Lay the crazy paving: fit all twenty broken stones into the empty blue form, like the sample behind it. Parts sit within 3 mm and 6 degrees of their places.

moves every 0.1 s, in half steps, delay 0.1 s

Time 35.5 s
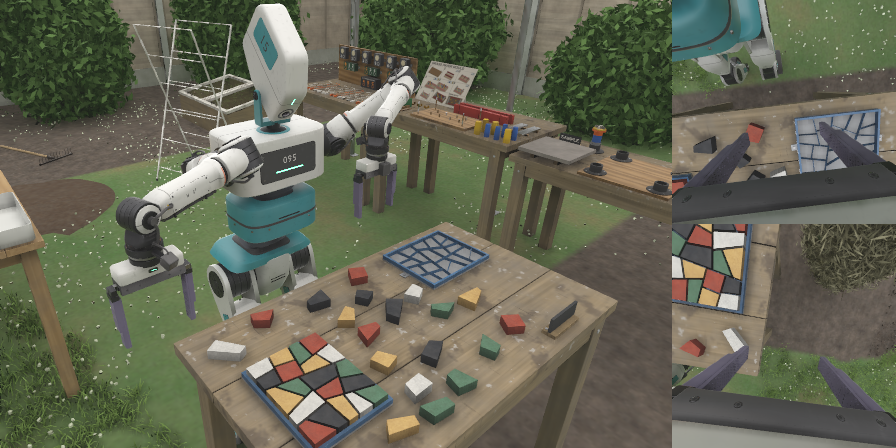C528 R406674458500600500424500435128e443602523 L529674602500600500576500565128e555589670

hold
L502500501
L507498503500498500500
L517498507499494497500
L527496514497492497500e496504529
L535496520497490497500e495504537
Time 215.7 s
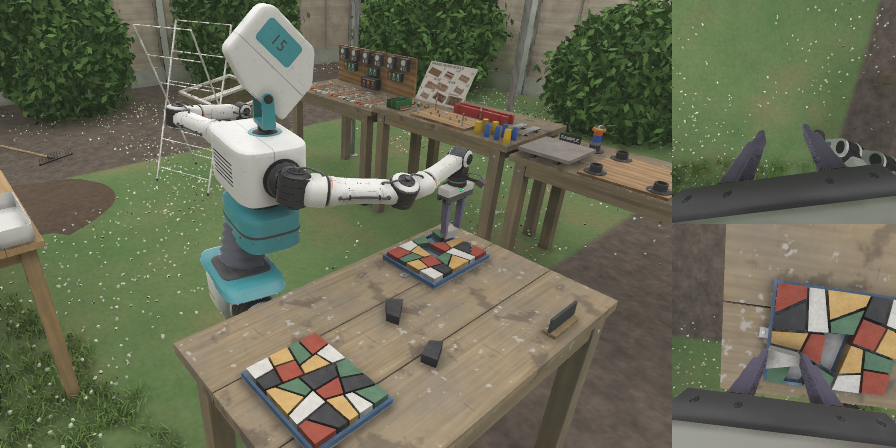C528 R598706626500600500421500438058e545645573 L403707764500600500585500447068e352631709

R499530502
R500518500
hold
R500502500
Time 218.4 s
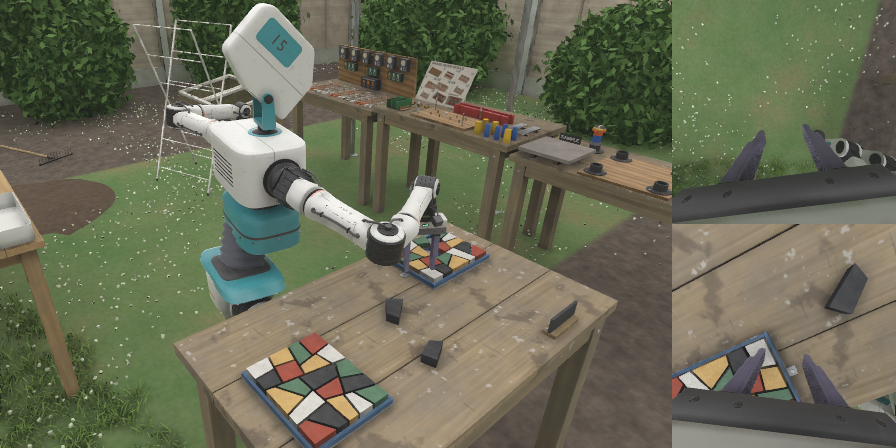C528 R560707565502600500400502492068e524645499 L403707764500600500585500447068e352631709

R430500385499532502500
R432502390499530502500
R444508408499524502500e400422474
R458514432499518502500e429450489
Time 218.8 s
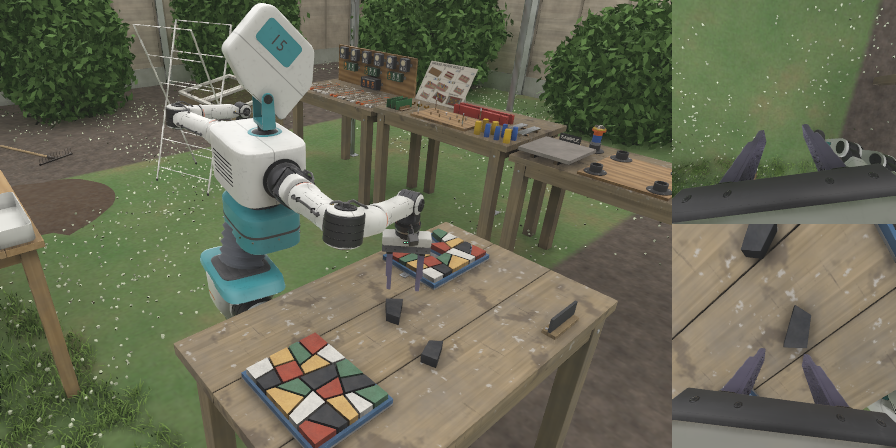C528 R547707543501600500401501513068e498623483 L403707764500600500585500447068e352631709

R477516462499510502500e463478495
R492516483e492496499
R500512496
hold
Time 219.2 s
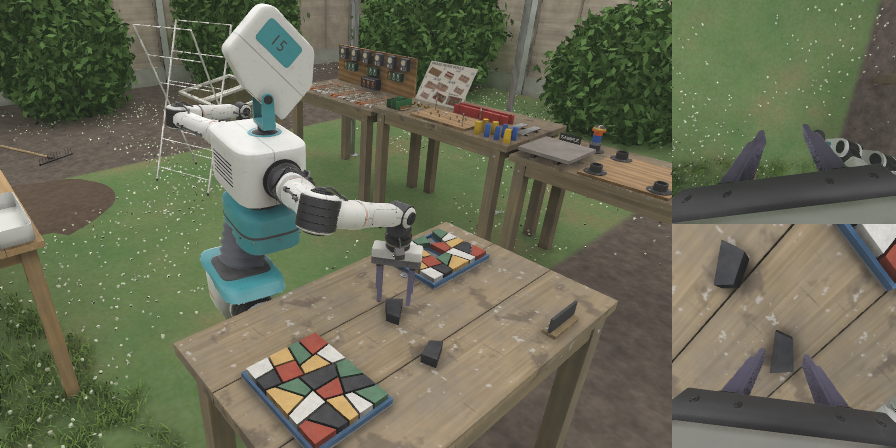C528 R539710530500600500403500524068e488616481 L403707764500600500585500447068e352631709

hold
hold
R502512501500502500494
R504524502
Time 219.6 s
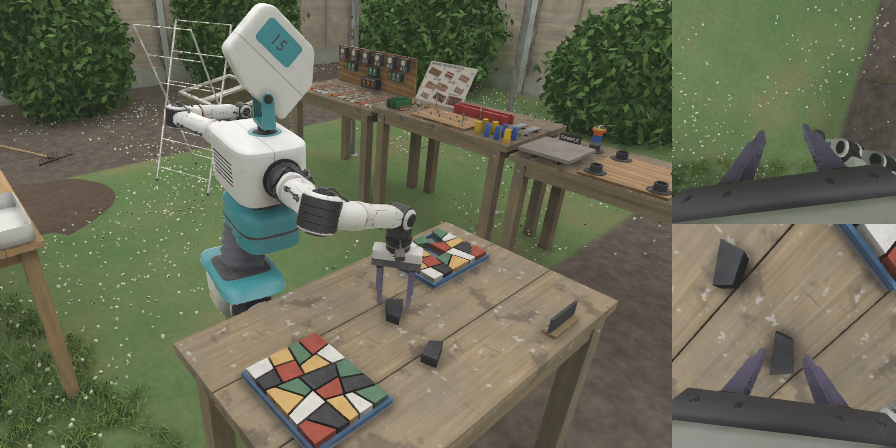C528 R539711530500600500403500524068e489616481 L403707764500600500585500447068e352631709

R504524502
R502518501
hold
hold
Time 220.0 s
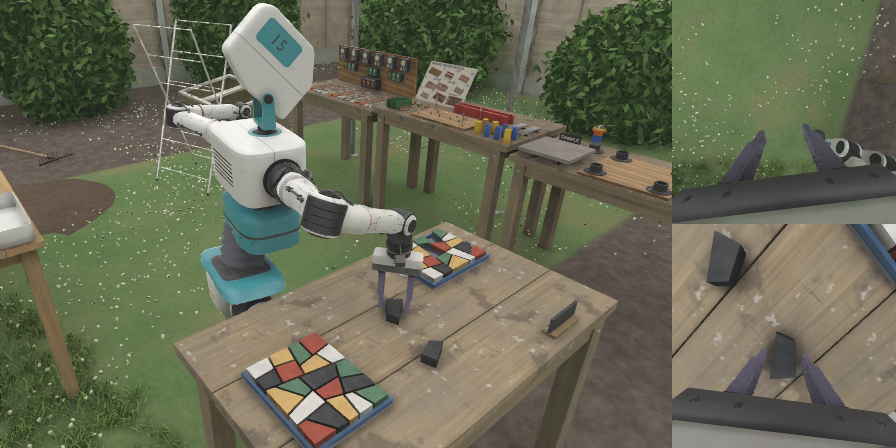C528 R539715531500600500403500525062e491618481 L403707764500600500585500447068e352631709

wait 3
R500500500500500500460
R500500500500500500460
R500500500500500500460
hold
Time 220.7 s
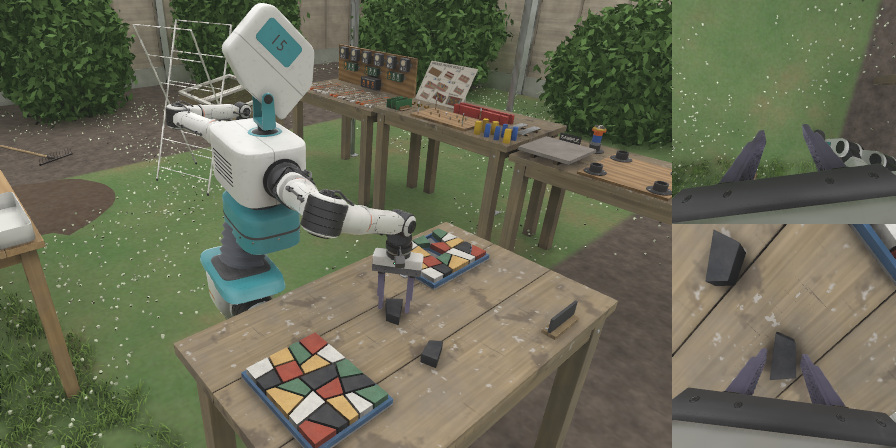C528 R539716531500600500403500525062e491618482 L403707764500600500585500447068e352631709

R500500500500500500460
R500500500500500500490
R500488500500500500490
R500464500500500500490
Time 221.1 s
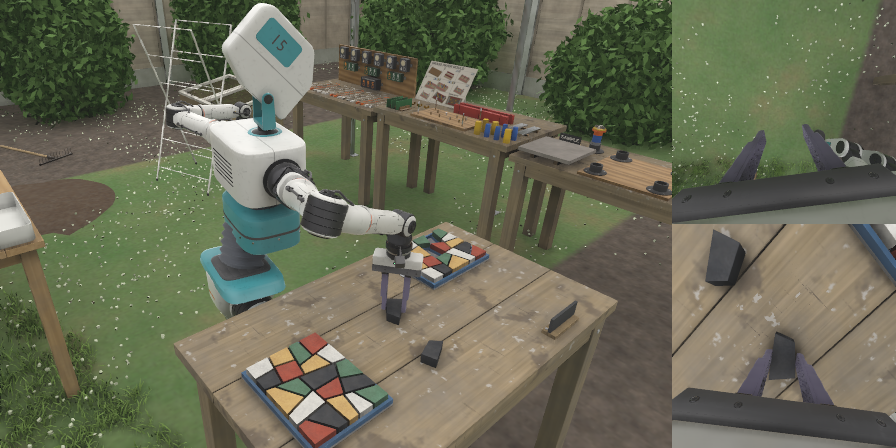C528 R539715531500600500403500525043e491618482 L403707764500600500585500447068e352631709

R509444515501512498500
R521434542500534500500
R534444567500558500500
R547468588500578500500
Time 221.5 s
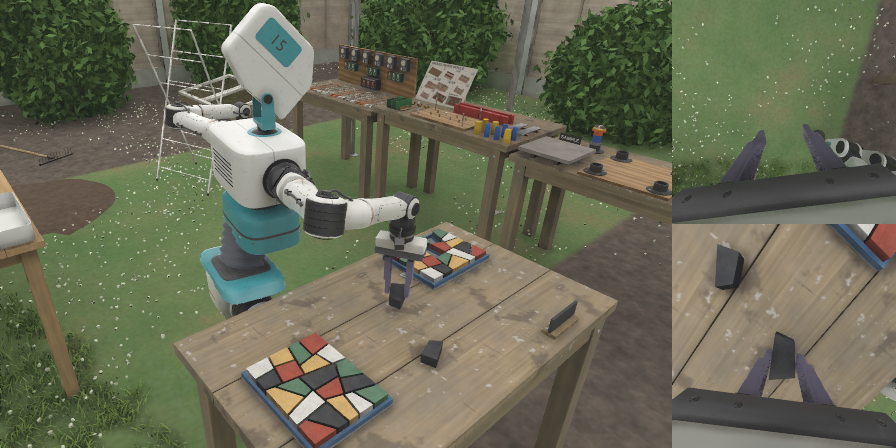C528 R541705534500600500407500536043e492618482 L403707764500600500585500447068e352631709

R551490598500588500500
R553498604501590498500
R553498604501590498500
R553498604501590498500e593578586
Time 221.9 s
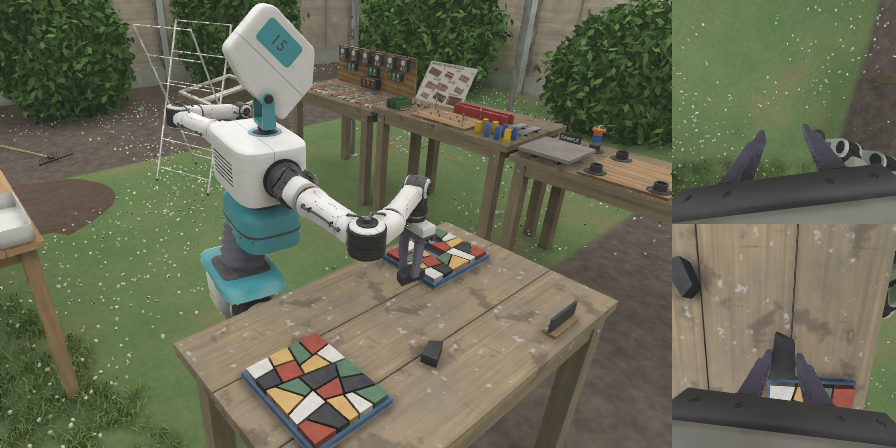C528 R553701557500600499452501588043e514637490 L403707764500600500585500447068e352631709

R551500603501590498500
R553498604501590498500
R551500603501590498500e563526601
R551500603501590498500e553504595
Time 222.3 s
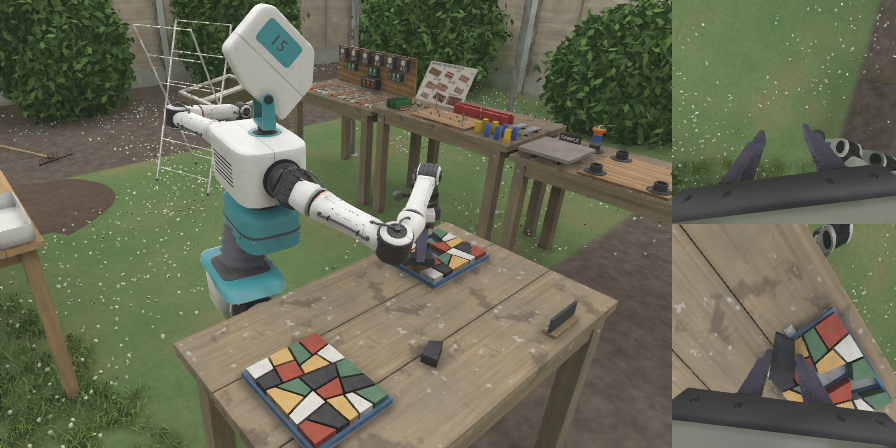C528 R563701577499600499509501600043e533651511 L403707764500600500585500447068e352631709

R552500601501590498500e546492596
R551500598501588498500e537494597
R545504587502576496500
R534510567502558496500
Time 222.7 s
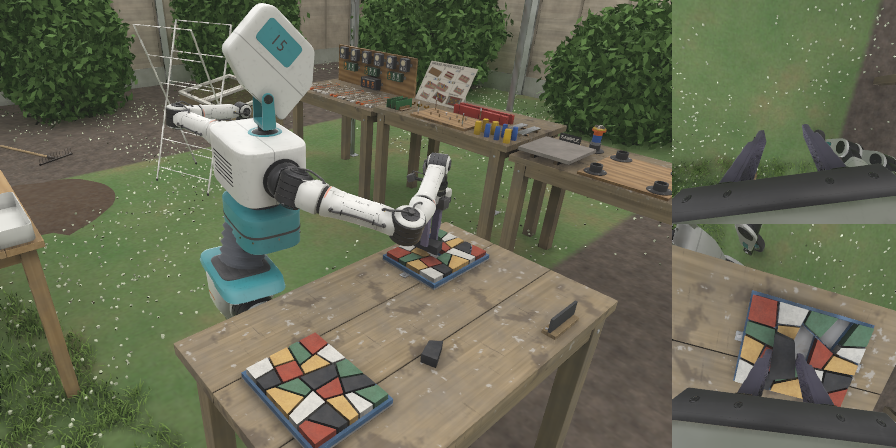C528 R575701599499600499569501572043e544651533 L403707764500600500585500447068e352631709

R522514540503538499500
R510516517
R501514503501504498500
hold
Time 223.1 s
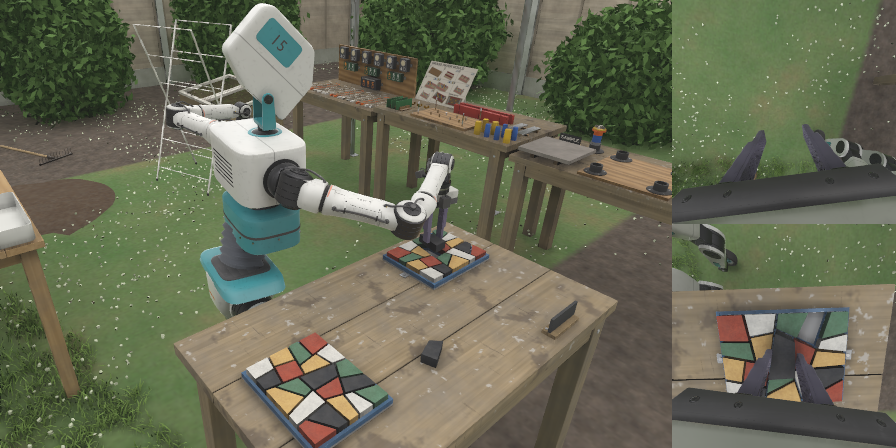C528 R580705609500600500588500548043e546653544 L403707764500600500585500447068e352631709

R500500500500500500500
hold
hold
R502504496
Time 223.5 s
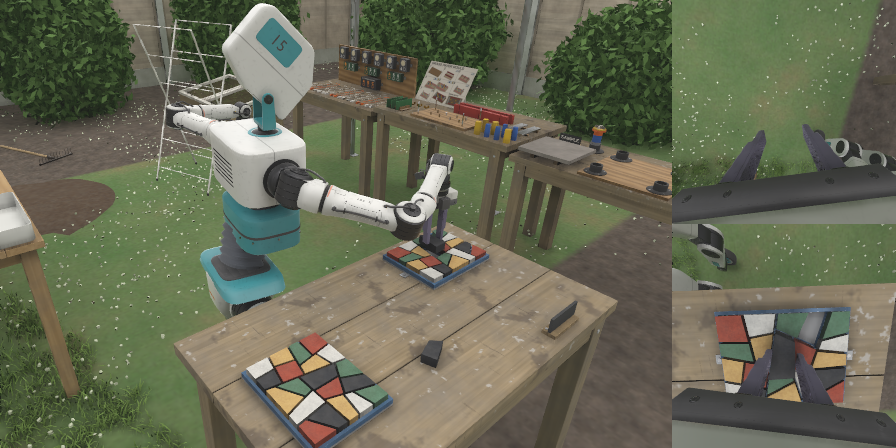C528 R580705609500600500588500548043e545653544 L403707764500600500585500447068e352631709

R501514494
R500526496
R500532500
R500526500
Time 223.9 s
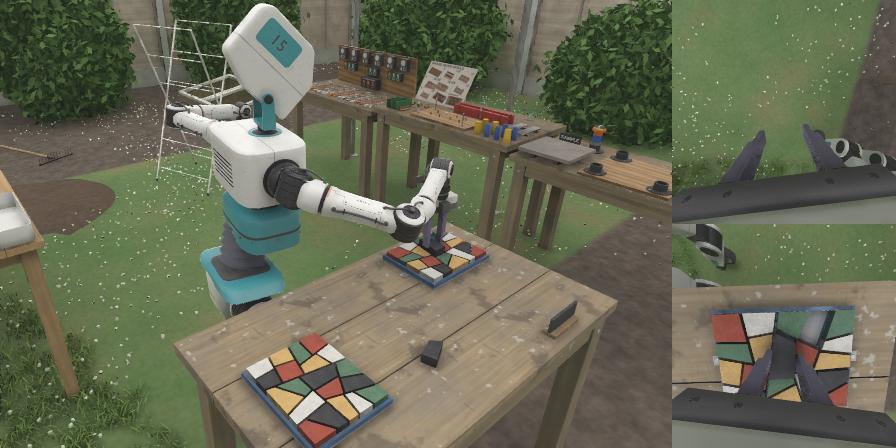C528 R580709608500600500588500548043e545654543 L403707764500600500585500447068e352631709

R500514500
hold
R498500499
hold
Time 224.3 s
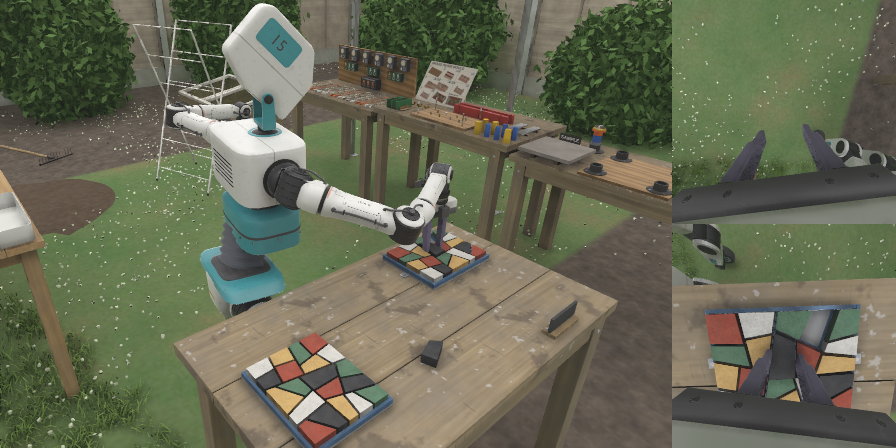C528 R580712608500600500588500548043e545656543 L403707764500600500585500447068e352631709

hold
R500500500500500500513
hold
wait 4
R500500500
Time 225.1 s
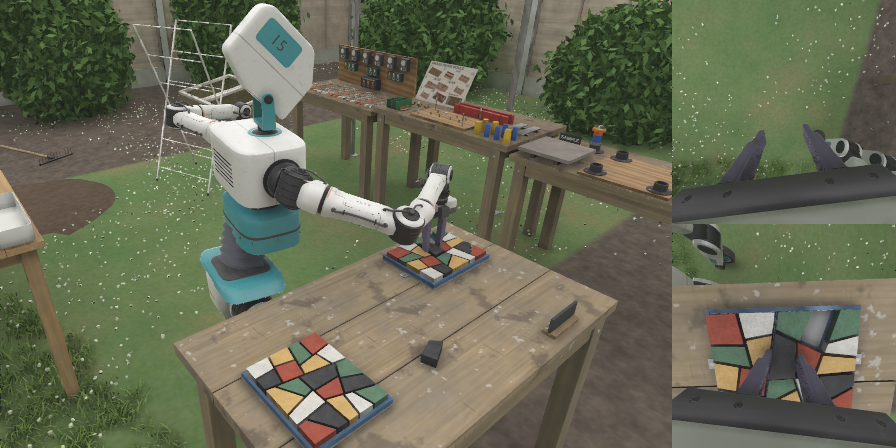C528 R580712608500600500588500548044e544656542 L403707764500600500585500447068e352631709

hold
R501498498
R497484488500502500500
R494470469500506500500
